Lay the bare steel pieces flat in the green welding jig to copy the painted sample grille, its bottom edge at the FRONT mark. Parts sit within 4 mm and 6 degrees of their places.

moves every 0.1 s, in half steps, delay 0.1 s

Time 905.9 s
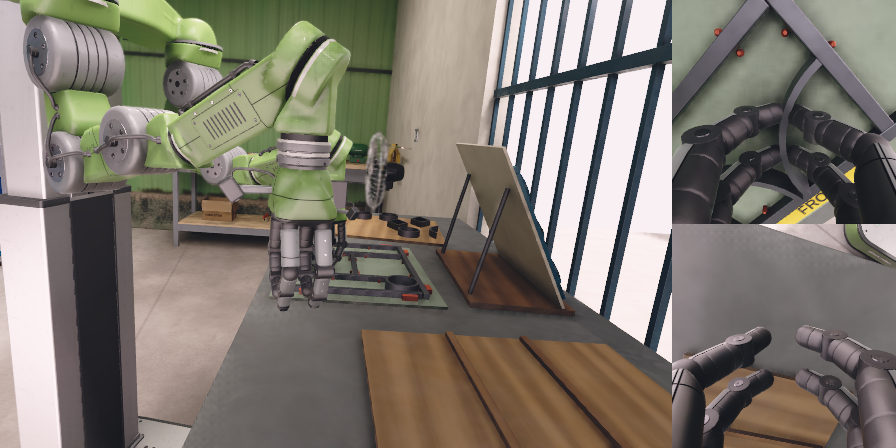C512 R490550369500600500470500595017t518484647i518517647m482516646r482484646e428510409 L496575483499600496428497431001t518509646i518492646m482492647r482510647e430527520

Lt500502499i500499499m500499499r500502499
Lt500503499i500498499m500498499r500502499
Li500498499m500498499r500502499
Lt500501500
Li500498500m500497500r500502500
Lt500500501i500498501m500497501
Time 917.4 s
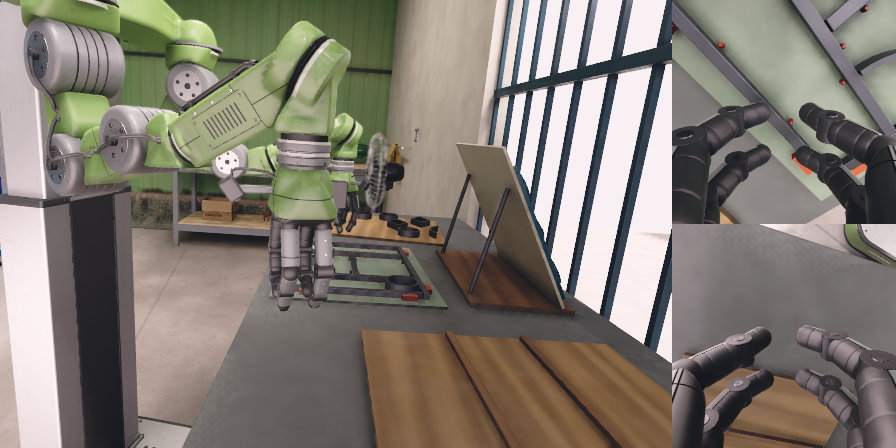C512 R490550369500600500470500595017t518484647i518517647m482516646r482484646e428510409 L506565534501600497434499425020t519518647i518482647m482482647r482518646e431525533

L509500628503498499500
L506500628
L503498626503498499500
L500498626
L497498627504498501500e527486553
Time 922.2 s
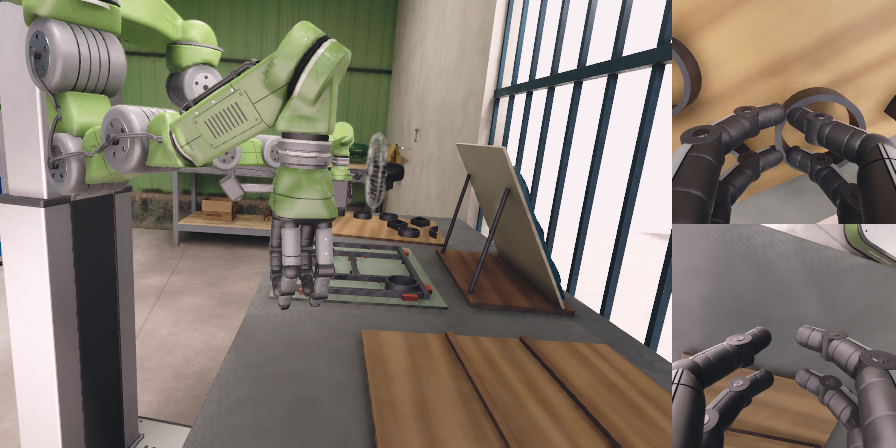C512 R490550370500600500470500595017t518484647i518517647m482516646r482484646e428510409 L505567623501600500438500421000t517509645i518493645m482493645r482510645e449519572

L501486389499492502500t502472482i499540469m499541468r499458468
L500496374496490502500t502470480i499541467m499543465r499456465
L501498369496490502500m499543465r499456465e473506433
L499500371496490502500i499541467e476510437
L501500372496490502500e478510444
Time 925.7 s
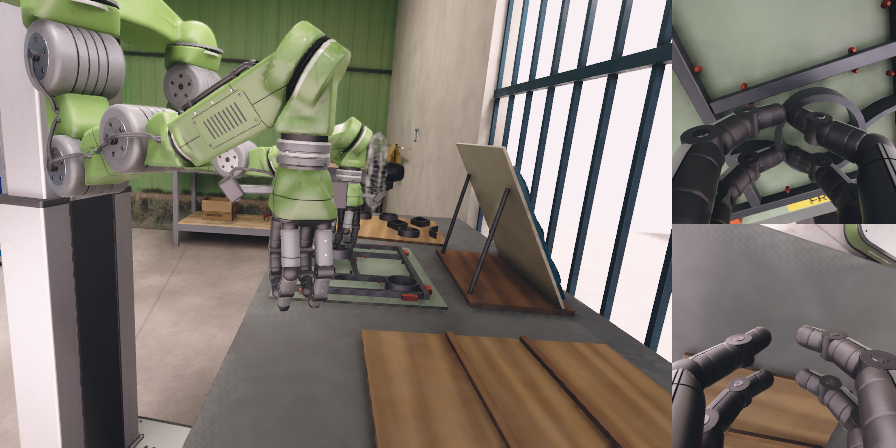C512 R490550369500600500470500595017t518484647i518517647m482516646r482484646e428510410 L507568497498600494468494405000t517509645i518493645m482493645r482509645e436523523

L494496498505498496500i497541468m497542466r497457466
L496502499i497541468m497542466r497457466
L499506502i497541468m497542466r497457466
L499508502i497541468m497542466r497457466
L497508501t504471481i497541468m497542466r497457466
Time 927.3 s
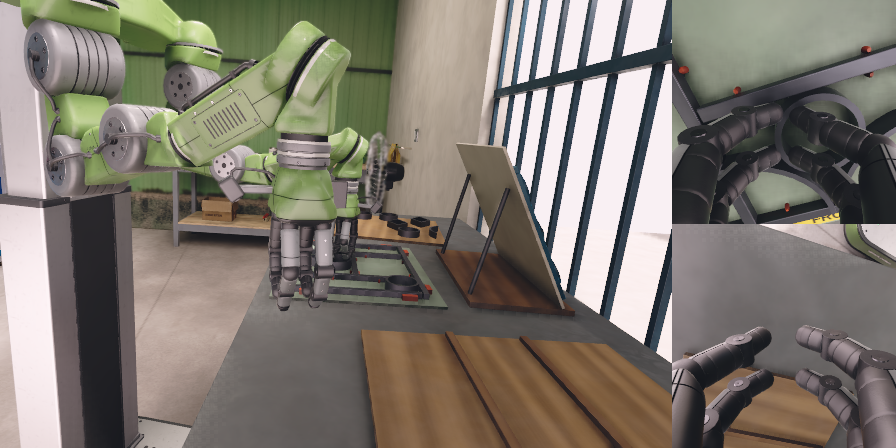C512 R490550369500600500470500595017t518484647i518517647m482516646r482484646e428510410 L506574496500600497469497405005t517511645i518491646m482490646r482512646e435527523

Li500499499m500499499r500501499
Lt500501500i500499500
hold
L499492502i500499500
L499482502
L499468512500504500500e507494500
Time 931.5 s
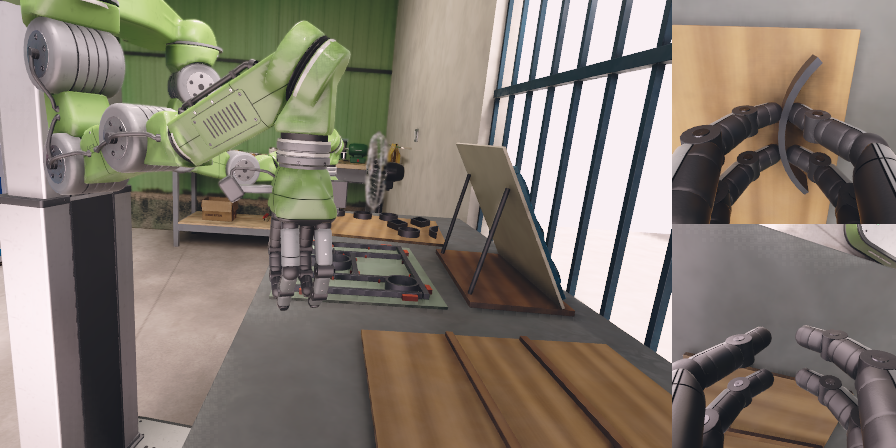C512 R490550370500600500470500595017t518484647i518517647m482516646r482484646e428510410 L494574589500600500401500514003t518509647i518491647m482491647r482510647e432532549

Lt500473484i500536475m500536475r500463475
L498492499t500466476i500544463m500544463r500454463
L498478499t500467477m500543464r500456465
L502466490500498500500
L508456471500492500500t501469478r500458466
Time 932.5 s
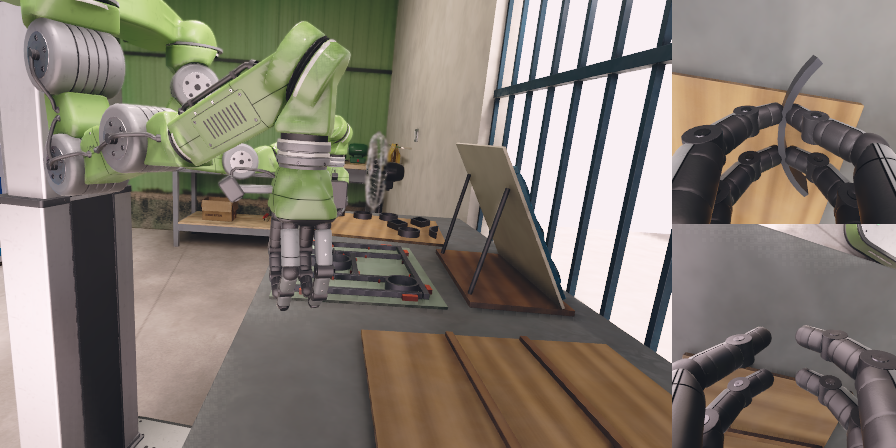C512 R490550370500600500470500595017t518484647i518517647m482516646r482484646e428510410 L501565571500600501400500497000t518507645i518493646m482493645r482507645e433526543

L540500382498468499500e519496469
L539500384498468499500e524492468
L539498384498468499500
L539498384498468499500
L539498384498468499500
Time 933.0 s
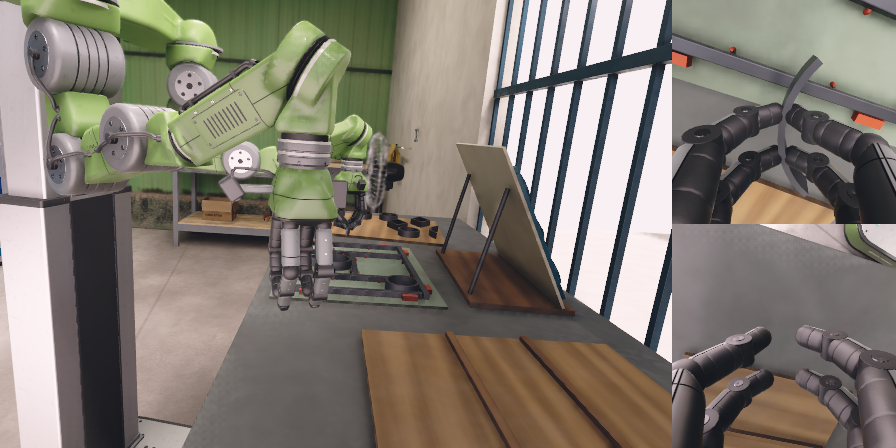C512 R490550370500600500470500595017t518484647i518517647m482516646r482484646e428510410 L512565538500600501406500467000t518507645i518493646m482493645r482507645e438524534

L540498382498468499500
L542500383498468499500
L542498383498466499500
L539498384498466496500
Re503498499 L536500391498470496500e547486450
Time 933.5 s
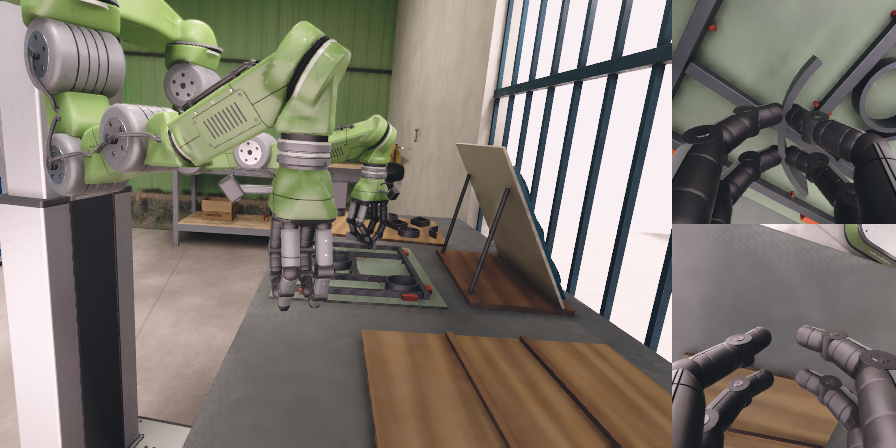C512 R490550369500600500470500595017t518484647i518517647m482516646r482484646e428510410 L523565506498600501421499439000t518507645i518493646m482493645r482507645e450517522

L532504405499474497500
L522508433498482499500
L513512467497490498500
L504512491
hold
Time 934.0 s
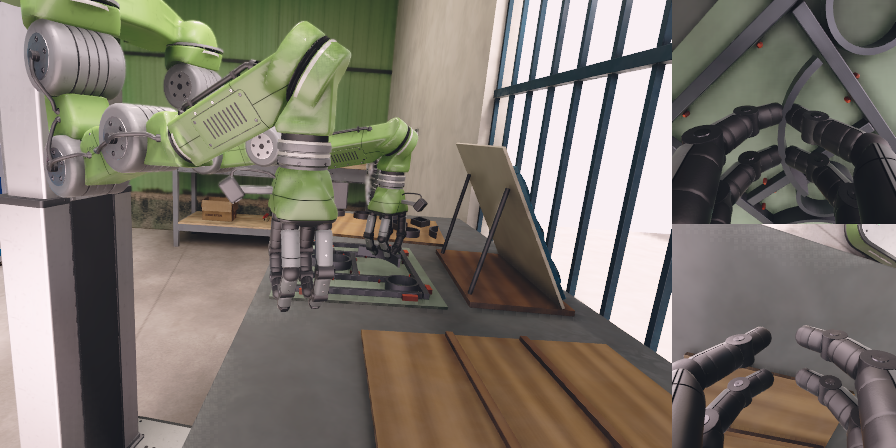C512 R490550369500600500470500595017t518484647i518517647m482516646r482484646e428509410 L531568483499600501435500424000t518507645i518493646m482493645r482507645e459513511

hold
hold
hold
L499498502501500496500
L499496502502500494500
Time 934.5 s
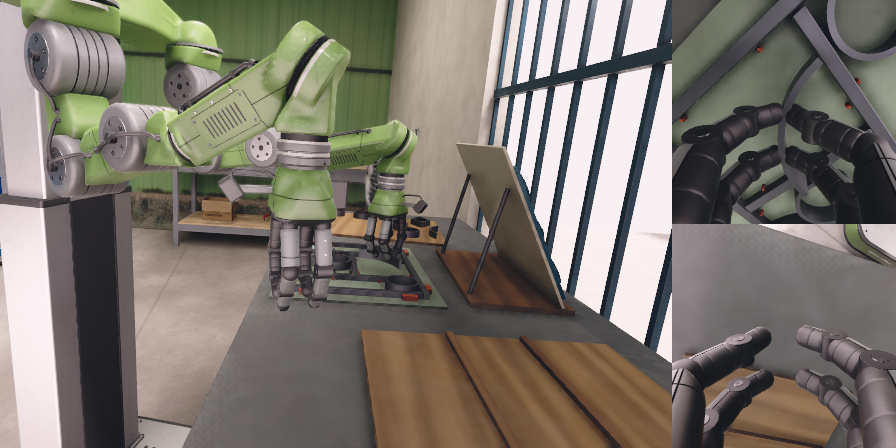C512 R490550369500600500470500595017t518484647i518517647m482516646r482484646e428509410 L531568483500600500435500424000t518507645i518493646m482493645r482507645e459514512

L499500502
L498506503
L498512503
L498516503
L498516503
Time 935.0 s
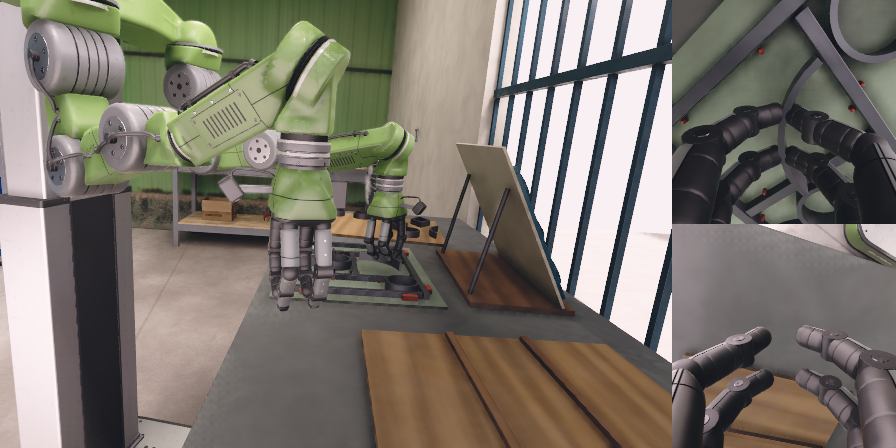C512 R490550369500600500470500595017t518484647i518517647m482516646r482484646e428509410 L531570483502600501435502424000t518507645i518493646m482493645r482507645e458516512

L496514502498502499500
L494510501498508499500
L491508499500510500500
L492506497500508500500
L496504499500506500500t500476486i500536475m500536475r500466477
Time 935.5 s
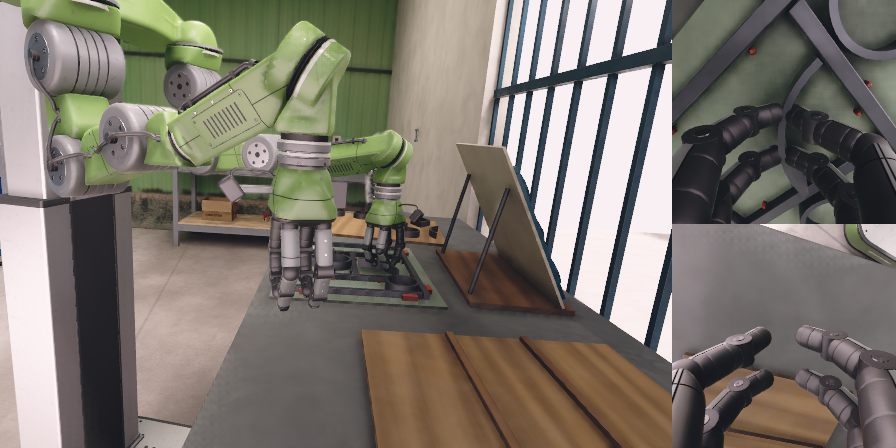C512 R490550369500600500470500595017t518484647i518517647m482516646r482484646e428509410 L530574483502600500432502427000t518507645i518493646m482493645r482507645e457518512

Lt500491496i500514494m500514494r500487494
Lt500501500i500500501m500500501r500500501
Lt500501500i500499500m500499500r500501500
Lt500501499i500498499m500498499r500501499
Lt500501499i500498499m500498499r500501499
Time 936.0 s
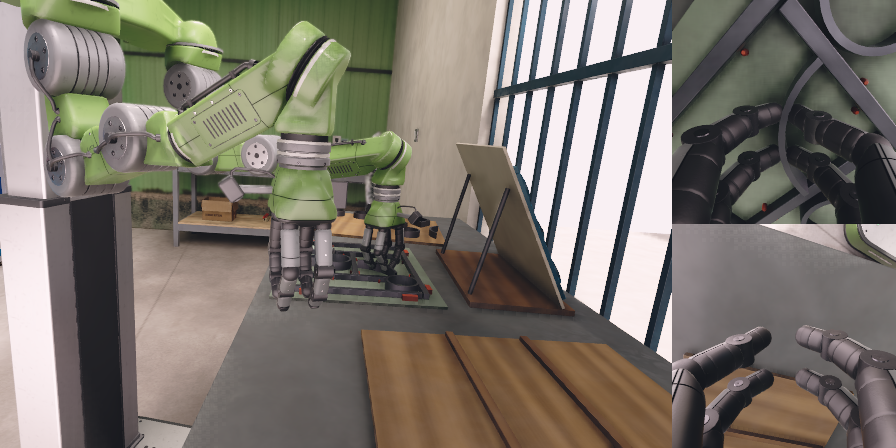C512 R490550369500600500470500595017t518484647i518517647m482516646r482484646e428509410 L530574483502600500430502429002t518510646i518491647m482491647r482509646e457519512

Lt500502499r500501499
Lm500499500r500501500
Lt500501500
Lt500499500
L498488503
L497474505
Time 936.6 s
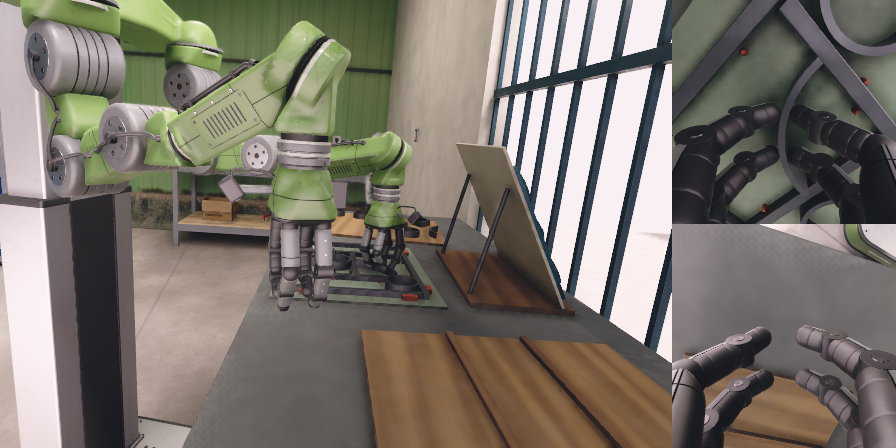C512 R490550369500600500470500595017t518484647i518517647m482516646r482484646e428509410 L530574483502600500430502429006t518511645i518489646m482489646r482511645e457519512

L495458521500502500500e500488507
L493450541500506500500t500503501i500496500m500496500r500503500e496488517
L489464572500510500500t500506501i500494500m500494500r500506500e487498533
L485484602500514500500t500507502i500494501m500494501r500506501e481510545
L483498620501516503500e480514550
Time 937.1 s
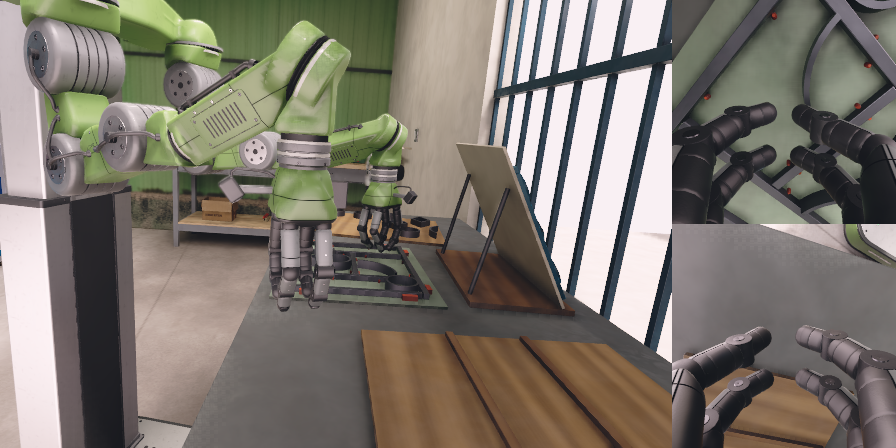C512 R490550369500600501470499595017t518484647i518517647m482516646r482484646e428509410 L528565495503600500426502433013t518514646i518486646m482486646r482514645e455517516

L482500624501516503500m500497501e481512548
L482500624502516501500i500498500e483512546
L483500622502516501500i500499500m500499500r500501500e486512544
L483500622502518501500
L483500622502518501500
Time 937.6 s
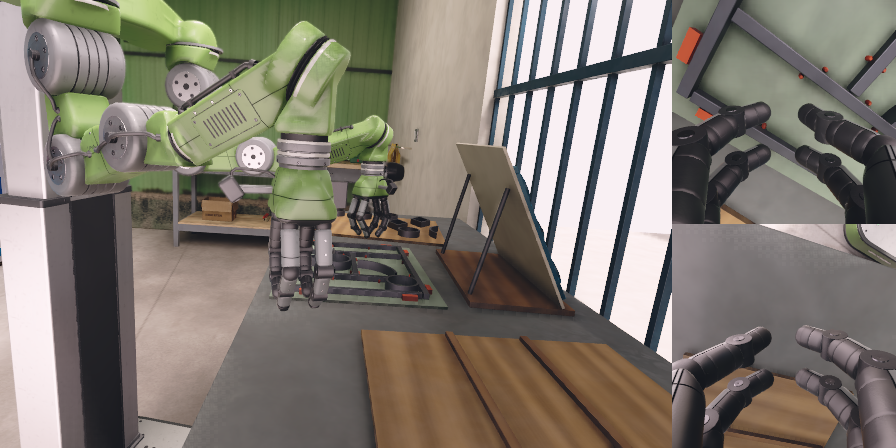C512 R490550369500600500470499595017t518484647i518517647m482516646r482484646e428509410 L524565528502600499416502445019t518517647i518482647m482482647r482517646e448521530

L483498622502516501500
L482498621502516501500
L482500621502516501500
L483500622502516501500
L485498621502516501500
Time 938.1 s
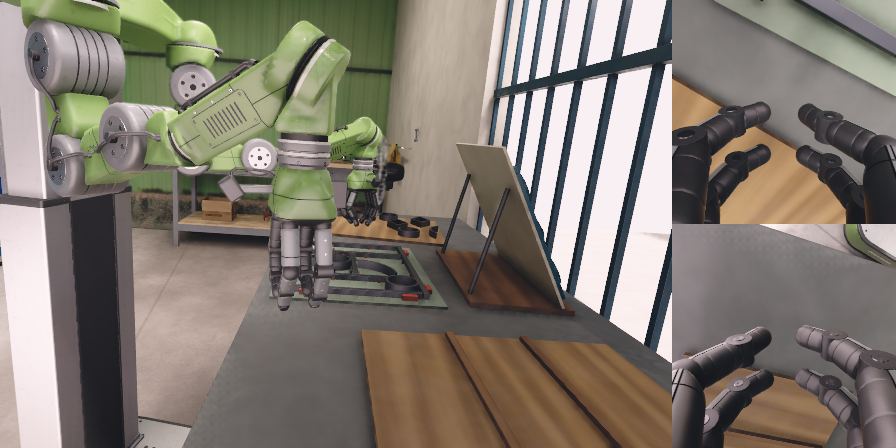C512 R490550370500600500470500595017t518484647i518517647m482516646r482484646e428509410 L520565562501600499409501460019t518517647i518482647m482482647r482518646e447522542

L483498620503516499500
L483500620503516499500
L483498620503516499500
L482498621503516499500
L483498620503518499500
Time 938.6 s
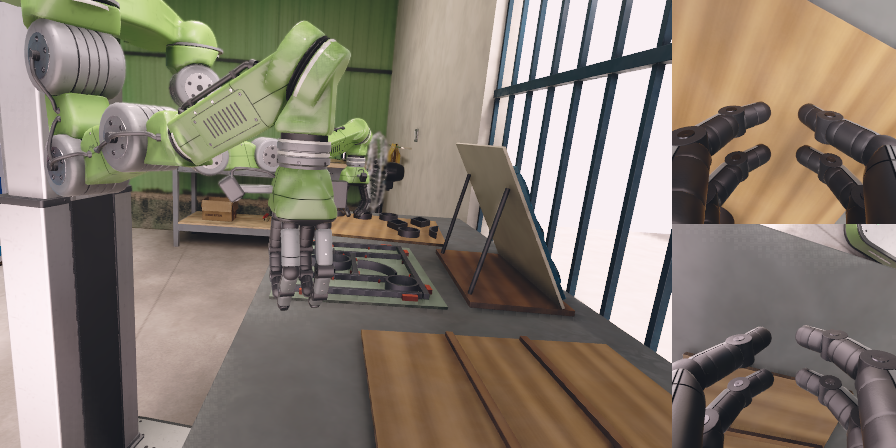C512 R490550370500600500470500595017t518484647i518517647m482516646r482484646e428509410 L516565595501600499403500475019t518517647i518482647m482482647r482518646e450521556

L483498620503518499500
L485498621501516498500
L484498618501516498500
L484498615503516499500
L485500606503514499500
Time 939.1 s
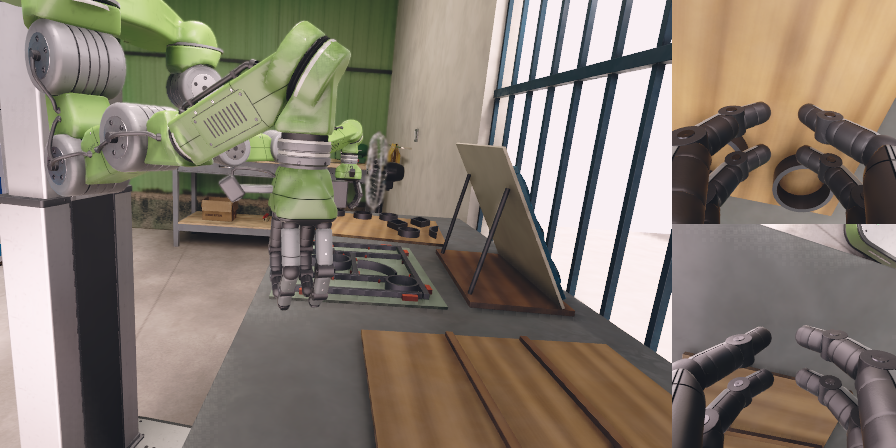C512 R490550370500600500470500595017t518484647i518517647m482516646r482484646e428509410 L512565628500600498400500491019t518518647i518482647m482482647r482518646e455516576

L488502591503512499500
L493508559504508498500
L495512528504504498500
L498508506
hold
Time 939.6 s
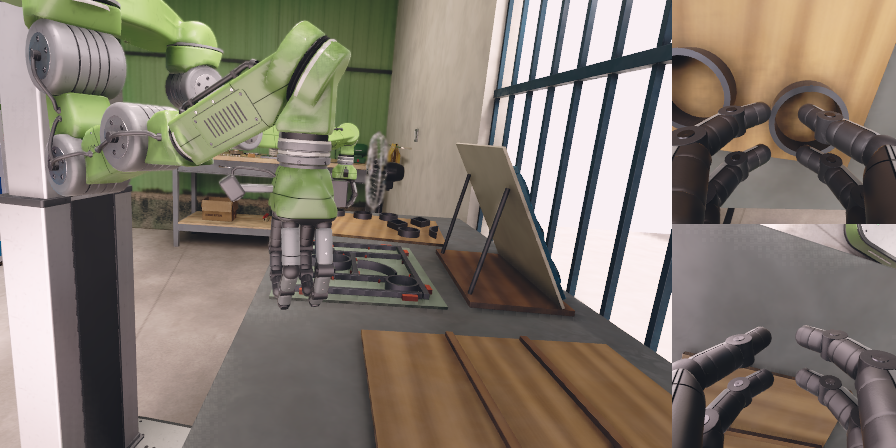C512 R490550370500600500470500595017t518484647i518517647m482516646r482484646e428509410 L509568646500600499400500499019t518518647i518482647m482482647r482518646e458508589

L499498497
hold
L498498499
L501502498
L504508498503502499500
L502518497
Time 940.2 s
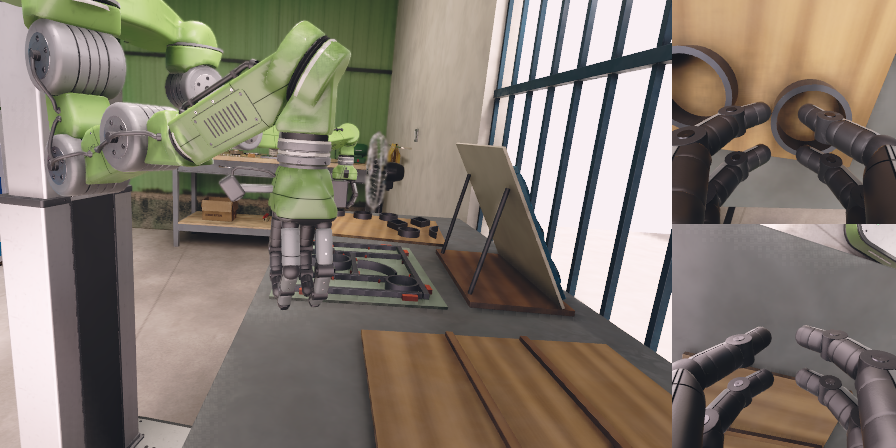C512 R490550370500600500470500595017t518484647i518517647m482516646r482484646e428509410 L510568646500600500400500499019t518518647i518482647m482482647r482518646e458508589

L499526497t501496500i500503500m500503500r500498500
L499518497t501494500i500505500m500505500r500495500
L497508498t500494500i500505500m500505500
L497500498t500494500i500505500m500505500r500495500
Lt500494500i500505500m500505500r500501500
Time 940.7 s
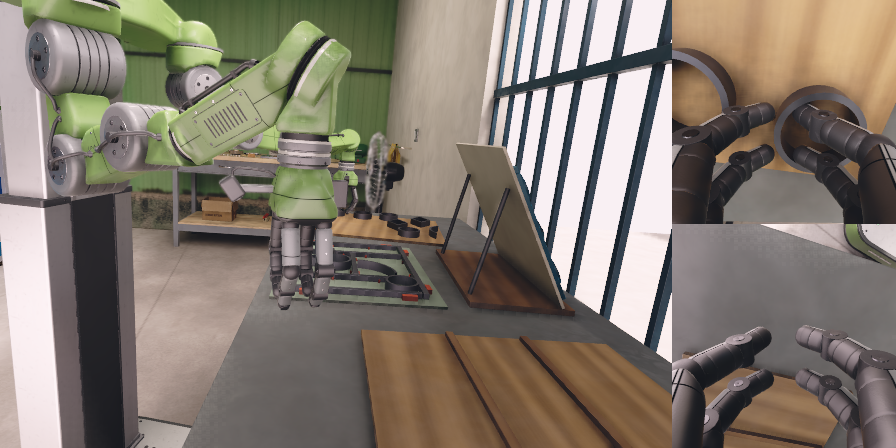C512 R490550370500600500470500595017t518484647i518517647m482516646r482484646e428509410 L511573646500600501400500500012t519513647i518485647m482485647r482516647e458510589

Lt500499500i500505500m500505500
Lt500500499i500501500m500506500
Lt500491496i500511495m500510495r500488496
Lt500476487i500529483m500528483r500469484
Lt500466478i500542468m500541468r500455470
